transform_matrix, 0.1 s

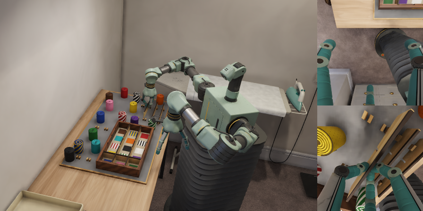R 297 -507 887, 0 0 -100, -87 50 0, 0, tips 0 -11 146, 4 4 145, -6 4 145. L 422 163 1126, 0 1 -100, 0 -100 -1, 142, tips 0 82 147, 71 -41 147, -71 -41 147. Base. Camera 900 1118 2014, -32 -78 -54, -94 32 10
right matrix: -0.499 -0.867 0.004 0.297 -0.867 0.499 0.004 -0.507 -0.006 -0.001 -1.000 0.887; gripper: 0.000; thumb: 0.000 -0.011 0.146; index: 0.004 0.004 0.145; middle: -0.006 0.004 0.145
left matrix: 1.000 0.002 0.001 0.422 0.002 -1.000 0.005 0.163 0.001 -0.005 -1.000 1.126; gripper: 0.142; thumb: 0.000 0.082 0.147; index: 0.071 -0.041 0.147; middle: -0.071 -0.041 0.147
base: 0.000 0.000 0.000

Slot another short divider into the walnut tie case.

right matrix: -0.476 -0.879 0.003 0.300 -0.879 0.476 0.006 -0.502 -0.006 0.000 -1.000 0.931; gripper: 0.031; thumb: 0.000 0.016 0.128; index: -0.025 -0.014 0.117; middle: 0.022 -0.013 0.118
